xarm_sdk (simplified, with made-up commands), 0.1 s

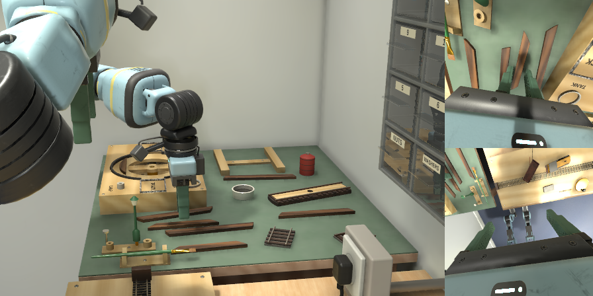R 422 -95 1119, 0 0 -100, 0 -100 0, 110. L 576 223 838, 1 -1 -100, 1 100 -1, 25. Base. Camera 479 -835 1316, 16 94 -31, 99 -17 0
right.set_servo_cartesian([421.6, -94.7, 1118.7, -180.0, 0.0, 0.0])
right.set_gripper_position(850)
left.set_servo_cartesian([575.8, 222.5, 837.9, -179.3, 0.6, 179.6])
left.set_gripper_position(192)
base.move(0.0, 0.0, 0.0)

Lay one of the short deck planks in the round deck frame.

right.set_servo_cartesian([421.6, -94.7, 1118.6, -180.0, 0.0, 0.0])
left.set_servo_cartesian([575.1, 223.5, 830.9, -179.9, 0.2, 180.1])
base.move(0.2, 0.0, 0.0)
